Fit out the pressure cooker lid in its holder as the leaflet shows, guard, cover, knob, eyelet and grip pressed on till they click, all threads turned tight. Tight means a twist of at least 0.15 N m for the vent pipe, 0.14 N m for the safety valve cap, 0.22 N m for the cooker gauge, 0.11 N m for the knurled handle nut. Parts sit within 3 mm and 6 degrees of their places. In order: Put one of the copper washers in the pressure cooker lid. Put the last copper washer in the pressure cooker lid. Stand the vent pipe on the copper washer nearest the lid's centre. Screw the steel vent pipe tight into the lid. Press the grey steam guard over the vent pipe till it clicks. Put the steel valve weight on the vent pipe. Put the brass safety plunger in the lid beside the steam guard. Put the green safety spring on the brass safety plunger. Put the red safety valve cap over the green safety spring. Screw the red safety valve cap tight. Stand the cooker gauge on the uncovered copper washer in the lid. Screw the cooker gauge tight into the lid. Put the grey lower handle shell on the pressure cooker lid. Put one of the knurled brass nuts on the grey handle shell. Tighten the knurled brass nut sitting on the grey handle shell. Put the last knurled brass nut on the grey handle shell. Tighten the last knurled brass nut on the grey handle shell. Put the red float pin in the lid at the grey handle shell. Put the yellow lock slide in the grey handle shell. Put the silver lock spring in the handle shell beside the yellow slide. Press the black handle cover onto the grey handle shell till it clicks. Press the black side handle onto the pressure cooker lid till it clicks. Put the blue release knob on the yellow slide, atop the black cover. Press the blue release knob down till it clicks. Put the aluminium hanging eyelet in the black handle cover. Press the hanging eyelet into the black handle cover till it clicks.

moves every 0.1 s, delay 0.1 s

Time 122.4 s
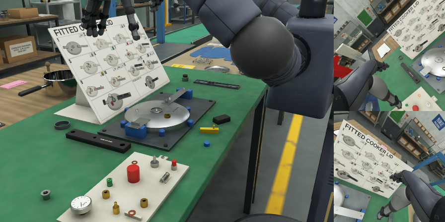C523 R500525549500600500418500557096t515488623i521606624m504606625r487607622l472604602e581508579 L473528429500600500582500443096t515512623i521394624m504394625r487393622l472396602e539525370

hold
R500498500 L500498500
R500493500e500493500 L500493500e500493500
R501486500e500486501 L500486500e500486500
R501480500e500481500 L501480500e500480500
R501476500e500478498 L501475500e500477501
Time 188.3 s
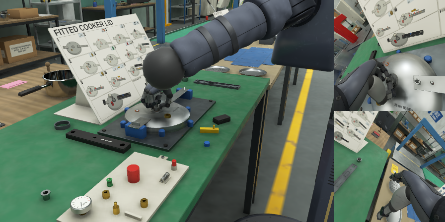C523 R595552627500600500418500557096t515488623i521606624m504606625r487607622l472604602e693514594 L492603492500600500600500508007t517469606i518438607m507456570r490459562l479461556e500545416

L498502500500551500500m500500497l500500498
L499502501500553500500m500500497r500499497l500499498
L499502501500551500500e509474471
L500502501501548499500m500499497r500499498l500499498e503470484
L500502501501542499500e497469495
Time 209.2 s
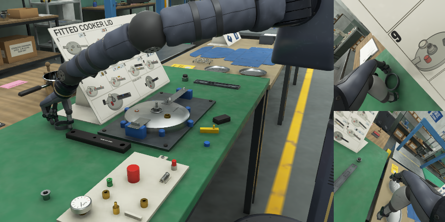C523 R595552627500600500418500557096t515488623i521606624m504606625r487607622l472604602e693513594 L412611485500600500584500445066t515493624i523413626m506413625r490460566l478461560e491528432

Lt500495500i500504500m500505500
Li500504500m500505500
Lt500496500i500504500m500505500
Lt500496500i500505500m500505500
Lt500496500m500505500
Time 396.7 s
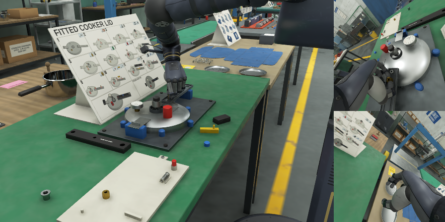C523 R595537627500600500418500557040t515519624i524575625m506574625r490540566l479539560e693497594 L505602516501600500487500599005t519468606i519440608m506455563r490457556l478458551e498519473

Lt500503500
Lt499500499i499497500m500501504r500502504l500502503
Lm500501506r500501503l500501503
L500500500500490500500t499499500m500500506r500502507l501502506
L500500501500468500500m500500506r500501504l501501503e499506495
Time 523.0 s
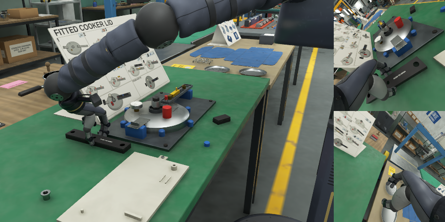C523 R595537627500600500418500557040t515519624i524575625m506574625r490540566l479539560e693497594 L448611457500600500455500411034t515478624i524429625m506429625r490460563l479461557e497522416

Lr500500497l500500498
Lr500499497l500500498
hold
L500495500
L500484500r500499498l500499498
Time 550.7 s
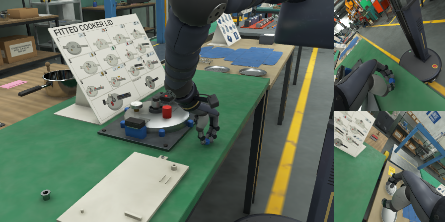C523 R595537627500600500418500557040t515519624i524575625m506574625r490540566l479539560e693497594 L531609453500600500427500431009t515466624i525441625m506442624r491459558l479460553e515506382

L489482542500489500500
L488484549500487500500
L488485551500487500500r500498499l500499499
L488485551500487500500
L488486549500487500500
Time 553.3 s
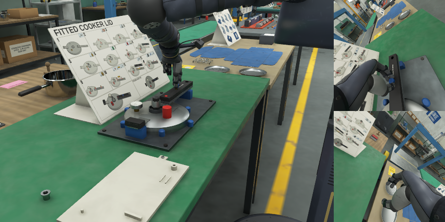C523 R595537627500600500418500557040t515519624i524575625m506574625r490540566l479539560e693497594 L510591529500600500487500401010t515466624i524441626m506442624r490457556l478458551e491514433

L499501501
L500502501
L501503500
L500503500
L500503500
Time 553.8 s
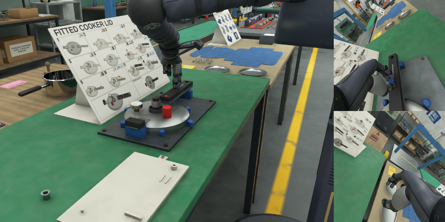C523 R595537627500600500418500557040t515519624i524575625m506574625r490540566l479539560e693497594 L510592530500600500487500401010t515466624i524441626m506442624r490457556l478458551e491515433

hold
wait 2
Lt501493498i499505498m500502499
Lt500499500i500501500m500501500
Lt500501500i500498500m500498500
Lt500503500i500497500m500497500
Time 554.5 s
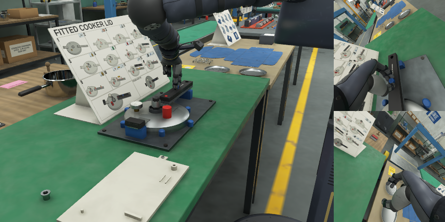C523 R595537627500600500418500557040t515519624i524575625m506574625r490540566l479539560e693497594 L510593530500600500487500401011t515467624i524441626m506442625r490457556l478458551e491515433

Lt500503500i500496500m500496500
Lt500505500i500493500m500494500r500501502l500501501
Lt500503500i500495500r500504504l501502505
Lr500501505l500501503
Lm500499501r500501503l501502506
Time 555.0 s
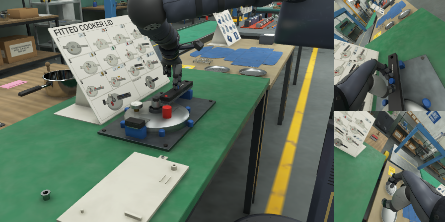C523 R595537627500600500418500557040t515519624i524575625m506574625r490540566l479539560e693497594 L510593530500600500487500401023t515472625i524434626m506435625r490458558l478459552e491515433

Lr500499505
hold
Li500501499m501500500l500500502
Lr500500502
hold
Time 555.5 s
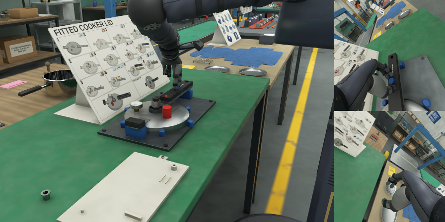C523 R595537627500600500418500557040t515519624i524575625m506574625r490540566l479539560e693497594 L510593530500600500487500401024t515473624i524434625m507434625r490459564l478461559e491515433

Lr500501501
L500497499r500501501
L500493499
L500491500
L501493500
L500496499
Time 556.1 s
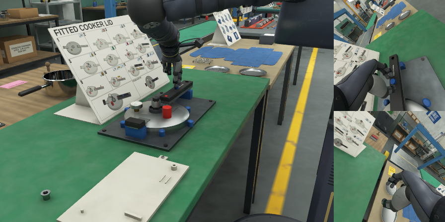C523 R595537627500600500418500557040t515519624i524575625m506574625r490540566l479539560e693497594 L510590530500600500487500401024t515473624i524434625m507434625r490460566l478461559e491514433

hold
hold
Lt500495500i500503500m500505500
Li500504500
L501500500t500495500m500505500
Lt500495500i500504500m500506500
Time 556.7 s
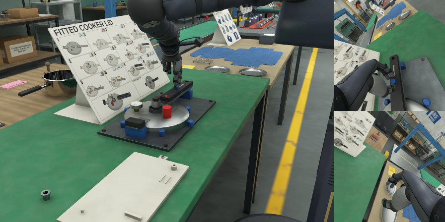C523 R595537627500600500418500557040t515519624i524575625m506574625r490540566l479539560e693497594 L510589529500600500487500401017t515469625i524436625m507438626r490460566l478461559e491513432

Lt500495500i500504500m500505500
Lt500495500i500504501m500506500
Lt500495500i500504500m500506500
Lt500495500i500505500m500506500
Lt500495500i500506500
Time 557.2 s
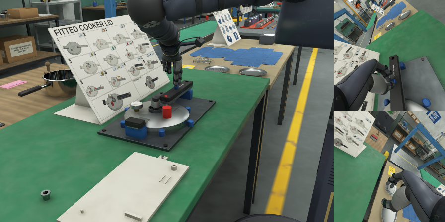C523 R595537627500600500418500557040t515519624i524575625m506574625r490540566l479539560e693497594 L510589529500600500487500401003t515462625i524442626m507446626r490460566l478461559e491514432

Lt500496500i500505500
Lt500496499i499502499m499502499
Lt500492497i499503498m499504497r500500499l501500499
Li499502499m499503498r500500497l501500497
Lt500495499i500501500
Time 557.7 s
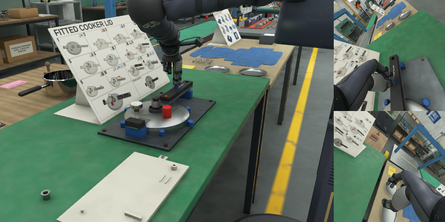C523 R595537627500600500418500557040t515519624i524575625m506574625r490540566l479539560e693497594 L510589529500600500487500401000t515458625i523448625m506449626r490460566l479461559e491514432

L500502500t500496499r500500497
L500505500r500499498l500499498
L500506500r500499498
L500507499m500504499
L499509499t501492497i499503499m500505499
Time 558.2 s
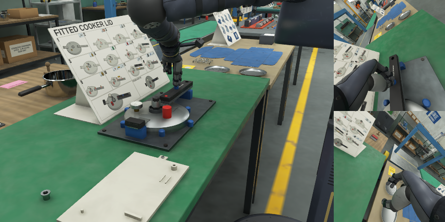C523 R595537627500600500418500557040t515519624i524575625m506574625r490540566l479539560e693497594 L510590530500600500487500401000t515458625i524447625m506450625r490459562l479460555e491514432

L500511499
L500513499
L500515499e500503503
L499516498
L499515498
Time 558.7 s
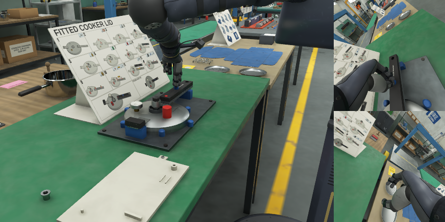C523 R596537627499600500418499557040t515519624i524575625m506574625r490540566l479539560e693497594 L510591530499600501487501401000t515460625i523449625m506453624r490459561l479460555e491514433

hold
Lt501487496i499503499m500503500r499499498l500500499
L499513497r500500498
L499507497t501493498i500498500m500497501r499500500l501500500
L499500498t500505499i501490500m501487502r500500502l500500502
L500491498t500513499i501488500m501485501r500500502
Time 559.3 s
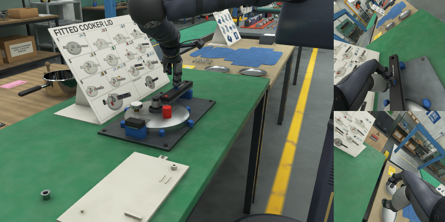C523 R595537627500600500418499557040t515519624i524575625m506574625r490540566l479539560e693497594 L510591530500600500487500401000t515459625i523447625m506452624r490459560l479460554e491514433

L500483499t499515500i500487500m500484501r500500502l501502503
L501482499m500489500r500500502l501502503
L501486500r500500502
Lr500500502
Lr500500502l500499501
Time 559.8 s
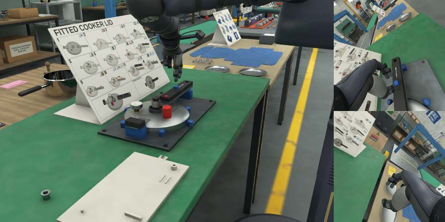C523 R595537627500600500418499557040t515519624i524575625m506574625r490540566l479539560e693497594 L510584529500600500487500401025t515473624i523433625m507433625r490459564l479462558e491510431

L499500500
hold
Lr500501501
Lt500504501i500494502m499504498
Lt500516502i498482503m498516487
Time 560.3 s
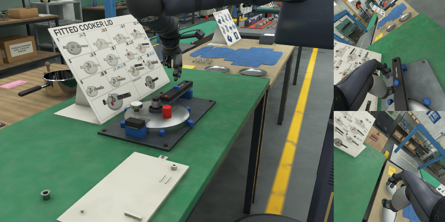C523 R595537627500600500418500557040t515519624i524575625m506574625r490540566l479539560e693497594 L510584529500600500487500401026t515474624i523433625m507433625r490460566l479461559e491510431

Lt500529501i496471501m499523469
Lt500532498i495469497m501519457
Lt500524497i494480496m501508466
Lm501501485
Lm500500495
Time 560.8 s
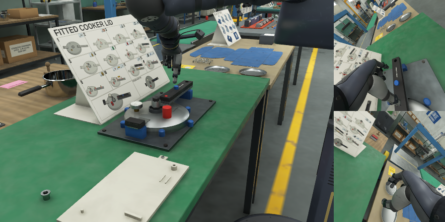C523 R595537627500600500418500557040t515519624i524575625m506574625r490540566l479539560e693497594 L510584529500600500487500401068t515510624i517396624m506457578r490460566l479461559e491510431

Lm500499497
L499500498t500497501i499504501
L494501490500498500500t500489501i499512501
L488503479500495500500t500489501i499512500
L481505467500491500500t500488500i500509498
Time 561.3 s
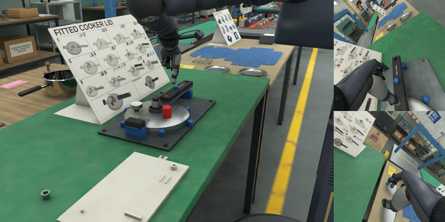C523 R595537627500600500418500557040t515519624i524575625m506574625r490540566l479539560e693497594 L508584526500600500490500401059t515505625i515405626m506456575r490460566l479461559e491510429

L476506459500489500500t500491496i500509489e509495459
L473506455500489500500t500489490i501512483
L473506455500489500500t501488483i501510485
L473507454500488500500t501490486i501509492
L473507455500488500500t501489491i501508498
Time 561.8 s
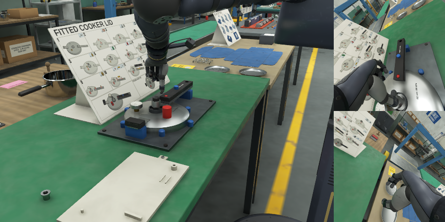C523 R595537627500600500418500557040t515519624i524575625m506574625r490540566l479539560e693497594 L495587503500600500511500401032t516486612i516423609m506456575r490460566l479461559e497508407

L473506455500489500500t501491497i501505500
L473506454499488500500t500500499i500502499
L473507454499488500500t500499500i501504499m500500498r500500499l500500499
L473507455500489500500t500499500i500501500m500501500r500499500l500500501
L473506455500488500500r500499500
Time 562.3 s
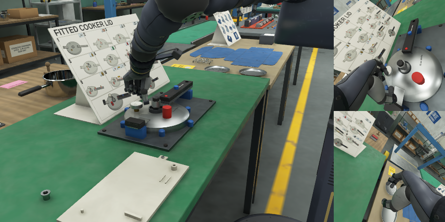C523 R595537627500600500418500557040t515519624i524575625m506574625r490540566l479539560e693497594 L481591477500600500533500406021t516479606i517431607m506456574r490460566l479461559e509506389

L473506455500488500500t500499500i500500501m500500501l500500501
L473507455500489500500t500497499i500504499m500500499r500500499l500500499
L472507454499488500500t500498500i500501500m500499500r500501500l501500500
L472506454499488500500i500499500
L473506455500489500500
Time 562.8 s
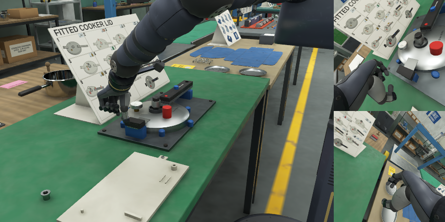C523 R595537627500600500418500557040t515519624i524575625m506574625r490540566l479539560e693497594 L466594451500600500554500416016t516475606i517432607m506456574r490460566l479461560e518503379

L473506455500488501500
L473507454500488500500
L473506454500488500500
L473506455500488500500
L473506455499489500500
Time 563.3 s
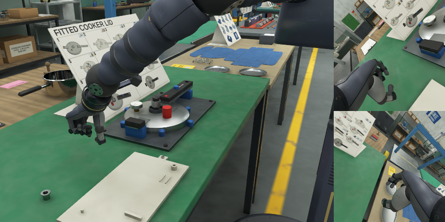C523 R595537627500600500418500557040t515519624i524575625m506574625r490540566l479539560e693497594 L451598426500600500571500430017t517475606i517431608m506456574r490460566l479461560e522502376

L473507455499489500500
L473507455500488501500
L474506456500488501500
L477506461500490500500
L481506467499492500500
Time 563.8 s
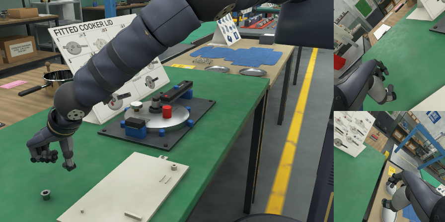C523 R595537627500600500418500557040t515519624i524575625m506574625r490540566l479539560e693497594 L437601401500600500585500447017t517475606i517431608m506456574r490460566l479461560e519504379

L486507477499494501500
L491508486500496501500
L496505493500498500500
hold
hold
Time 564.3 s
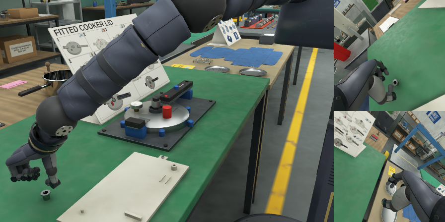C523 R595537627500600500418500557040t515519624i524575625m506574625r490540566l479539560e693497594 L432605391500600500589500454017t517475606i517431608m506456574r490460566l479461560e515509383

hold
L501507500
L501514500
L501516501
L500514500
L500511500
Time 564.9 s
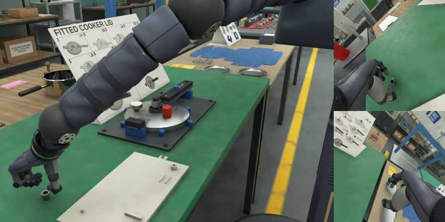C523 R595537627500600500418500557040t515519624i524575625m506574625r490540566l479539560e693497594 L432609391500600500589500454017t517475606i517431608m506456574r490460566l479461560e514513384

L501507500
L501504500
hold
L500500500
Lt501496500i500504500
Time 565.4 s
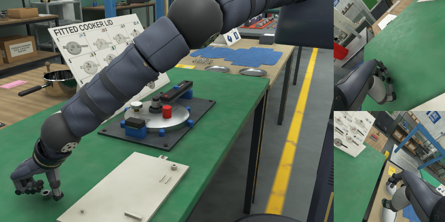C523 R595537627500600500418500557040t515519624i524575625m506574625r490540566l479539560e693497594 L432613391500600500589500454017t517475606i517431608m506456574r490460566l479461560e514517385

Li500505500
Lt501496500i501505500
Li500505500
Lt500498500i501505500
Lt500498500i501505500
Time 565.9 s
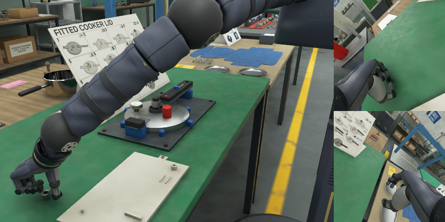C523 R595537627500600500418500557040t515519624i524575625m506574625r490540566l479539560e693497594 L432613391500600500589500454009t518471606i518437608m506456574r490460566l479461560e514517385

Li500501500
Lt500499498i500503498m500500499l500500499
Lt500498498m500500497r500499498l500500498
Lt501496498i501505498r500500497l500500497
Lm500500497r500500497
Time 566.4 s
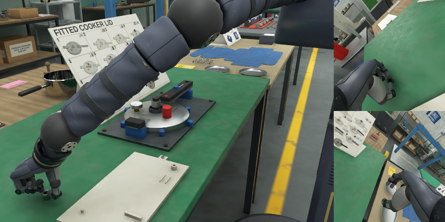C523 R595537627500600500418500557040t515519624i524575625m506574625r490540566l479539560e693497594 L432613391500600500589500454008t517470606i518439608m506456572r490460565l479461559e514516385

Lt500495498i501506498m500500497r500500497l500500497
Li501507497m500500497r500500497
L500500500t500495498m500500497l500499498
L500495501t500494497i501508496m500500497r500499498l501499498
L501490503
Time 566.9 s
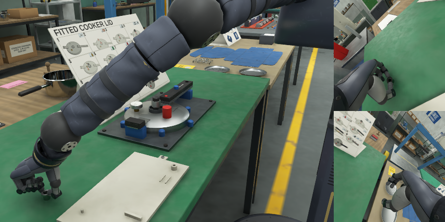C523 R595537627500600500418500557040t515519624i524575625m506574625r490540566l479539560e693497594 L432612391500600500589500454007t518469607i518439608m506456568r490460561l479460555e514516385

L506487509500502500500t501492496i502509496m500500497r500499498l500499498
L511486517500505500500
L515488525500507500500m500499497r499499498l500499498
L518490532500508500500
L521491537500509500500
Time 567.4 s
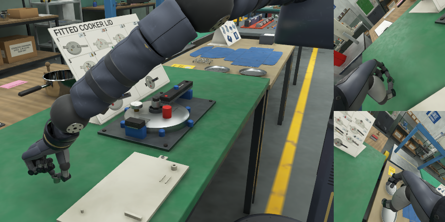C523 R595537627500600500418500557040t515519624i524575625m506574625r490540566l479539560e693497594 L437606401500600500585500447007t518469607i519439608m506455564r490459558l479459552e517509381

L522490539500510500500r500499498
L523490540501510500500
L524490541501510499500
L523490541500510499500
L523490541500510500500
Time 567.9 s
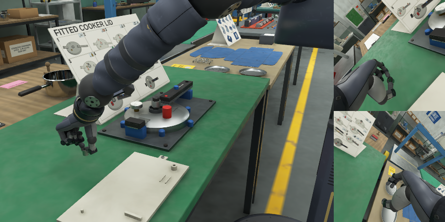C523 R595537627500600500418500557040t515519624i524575625m506574625r490540566l479539560e693497594 L450601423500600500573500432008t518469607i519439608m506455563r490458556l479459551e521503377

L523491541500510500500
L523490541500510500500
L524490541500511500500
L524491540500511499500
L524491541501510499500
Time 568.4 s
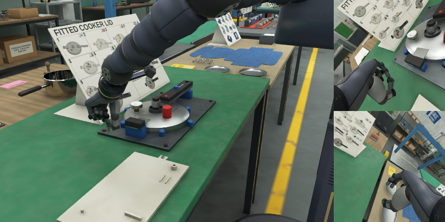C523 R595537627500600500418500557040t515519624i524575625m506574625r490540566l479539560e693497594 L462595446500600499558500419008t518469607i519439608m506455563r490458556l479459551e520502377

L524491541501510500500
L523491540500510500500
L523490541500510499500
L524490541500510499500
L524490541500510500500
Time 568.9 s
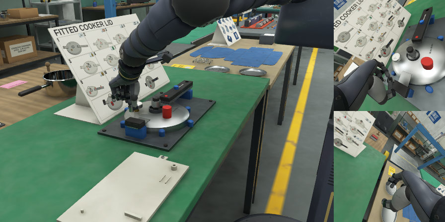C523 R595537627500600500418500557040t515519624i524575625m506574625r490540566l479539560e693497594 L475590469500600500541500409008t518469607i519439608m506455563r490458556l479459551e516507381

L524491540500511500500
L523491540501511500500
L523490541501510500500
L523490541500510500500
L524491540500510500500
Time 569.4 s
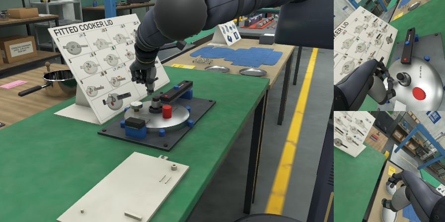C523 R595537627500600500418500557040t515519624i524575625m506574625r490540566l479539560e693497594 L487585492500600500523500403008t518469607i519439608m506455563r490458556l479459551e508514391

L524491540500510500500
L523490540500510500500
L523490540500510500500
L523490541500510500500
L524490541501510500500
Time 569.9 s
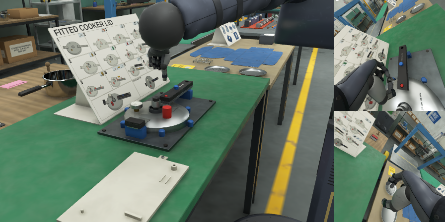C523 R595537627500600500418500557040t515519624i524575625m506574625r490540566l479539560e693497594 L499580512500600500505500400008t518469607i519439608m506455563r490458556l479459551e500522409

L524490540501510500500
L523491540500510500500
L523491540500510500500
L523491540500510500500
L524495540500510500500
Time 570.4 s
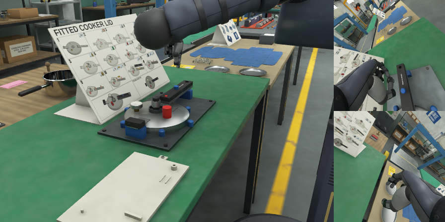C523 R595537627500600500418500557040t515519624i524575625m506574625r490540566l479539560e693497594 L513574537500600500484500401008t518469607i519439608m506455563r490458556l479459551e495527433

L523502538501510500500
L516518528501507500500
L509532516500504500500
L504535506e507513507
L501531500
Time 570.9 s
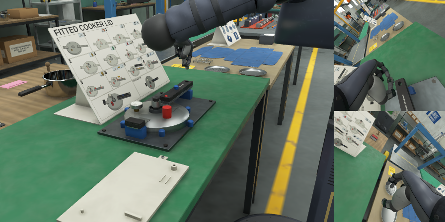C523 R595537627500600500418500557040t515519624i524575625m506574625r490540566l479539560e693497594 L521583553500600499470499405008t518469607i519439608m506455563r490458556l479459551e497532452

L500525499501500500500
L500518499
L500509500
hold
hold
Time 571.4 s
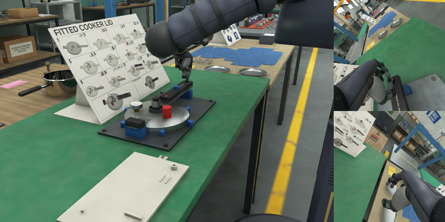C523 R595537627500600500418500557040t515519624i524575625m506574625r490540566l479539560e693497594 L521593553500600500470500405008t518469607i519439608m506455563r490458556l479459551e499536453

hold
L499500500495500500500
L499500502490499500500
L500501503487499501500
L501501503485499501500
L501500502486500500500
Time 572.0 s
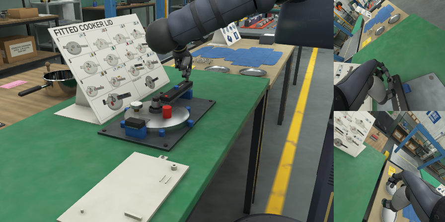C523 R595537627500600500418500557040t515519624i524575625m506574625r490540566l479539560e693497594 L521593553500599487471488405008t518469607i519439608m506455563r490458556l479459551e499534459

L500500501487500500500
L499501501489499500500
L500501501492499500500
L500501500496500501500
L500501500
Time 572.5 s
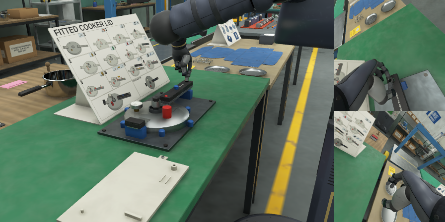C523 R595537627500600500418500557040t515519624i524575625m506574625r490540566l479539560e693497594 L521594553501594465472467410008t518469607i519439608m506455563r490458556l479459551e502531471

L500501500500500500500
L500501500
L500501500
L500501501
L500501501
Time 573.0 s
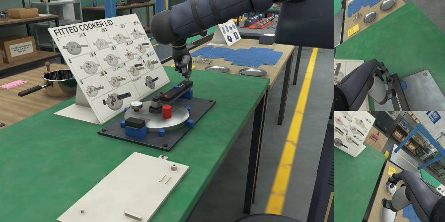C523 R595537627500600500418500557040t515519624i524575625m506574625r490540566l479539560e693497594 L521594553500593464472466410008t518469607i519439608m506455563r490458556l479459551e502531471

hold
L501500501
L501500501
L500500500502500499500
L500500500504500499500
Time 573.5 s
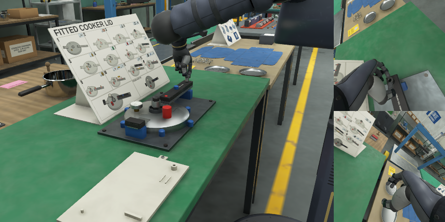C523 R595537627500600500418500557040t515519624i524575625m506574625r490540566l479539560e693497594 L521595554500593464472466410008t518469607i519439608m506455563r490458556l479459551e502531472

L500500499505500498500
L500500499506500498500
L499501499507500498500
L499501499508500497500
L500501498509500497500
